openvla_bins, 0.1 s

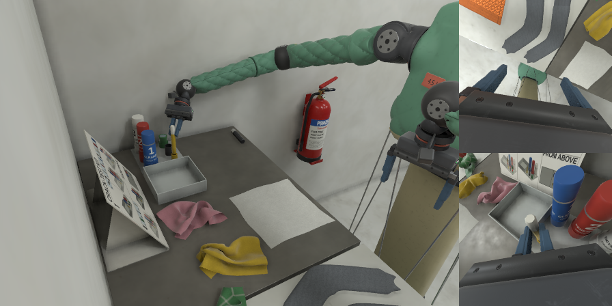R -236 -85 1370, -21 94 -27, -97 -16 19, 16. L 410 82 733, -3 84 54, -65 -43 62, 110. Base. Camera 838, 3 -84 -55

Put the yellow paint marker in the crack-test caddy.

128 129 128 128 128 128 21 128 128 128 128 128 128 255 128 128 128
